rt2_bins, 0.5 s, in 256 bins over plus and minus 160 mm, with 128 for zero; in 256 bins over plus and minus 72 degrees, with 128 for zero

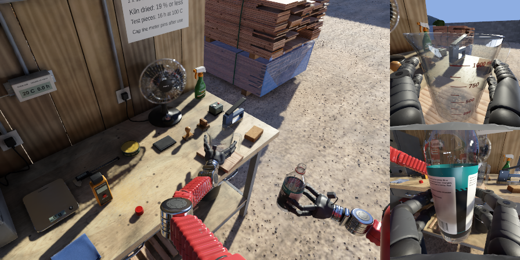R 499 -9 1010, 47 88 -1, 88 -47 0, 64, tips 18 -42 146, 18 38 146, -18 39 146, -18 -41 146. L 799 262 999, 97 -24 0, -24 -97 0, 126, tips 18 74 147, 18 -74 146, -18 -74 147, -18 74 147. Camera -101 345 1822, 77 3 -64, 5 -100 0

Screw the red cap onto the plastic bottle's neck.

0 128 128 128 128 128 128 155 128 128 128 128 128 128 128 128 128 128 128 128 119 130 129 128 128 128 0 128 128 128 128 128 128 128 128 128 128 128 128
